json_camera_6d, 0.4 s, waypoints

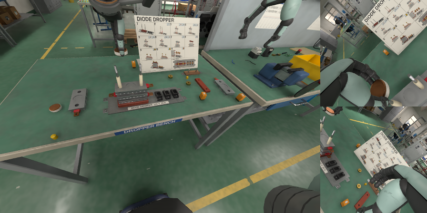R 253 -181 282, -9 65 76, -48 -69 54, 53, tips 13 6 104, 20 72 105, 5 72 106. L -122 -181 332, -9 65 75, 31 73 -60, 33, tips 13 -14 105, 20 -59 105, 5 -60 105. Base. Camera 396, 9 -65 -76
{"right": {"position": [0.253, -0.181, 0.282], "rotation": [-0.872, 0.318, -0.373, -0.482, -0.690, 0.539], "gripper": 0.053, "thumb": [0.013, 0.006, 0.104], "index": [0.020, 0.072, 0.105], "middle": [0.005, 0.072, 0.106]}, "left": {"position": [-0.122, -0.181, 0.332], "rotation": [0.945, -0.185, 0.269, 0.315, 0.733, -0.603], "gripper": 0.033, "thumb": [0.013, -0.014, 0.105], "index": [0.020, -0.059, 0.105], "middle": [0.005, -0.060, 0.105]}, "base": [0.000, 0.000, 0.000]}

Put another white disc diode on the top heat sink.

{"right": {"position": [0.252, -0.181, 0.282], "rotation": [-0.872, 0.318, -0.373, -0.483, -0.690, 0.539], "gripper": 0.053, "thumb": [0.013, 0.006, 0.104], "index": [0.020, 0.072, 0.105], "middle": [0.005, 0.072, 0.106]}, "left": {"position": [-0.118, -0.144, 0.395], "rotation": [0.953, -0.168, 0.252, 0.290, 0.743, -0.604], "gripper": 0.018, "thumb": [0.014, -0.031, 0.101], "index": [0.019, -0.052, 0.104], "middle": [0.005, -0.051, 0.102]}, "base": [0.000, 0.000, 0.000]}
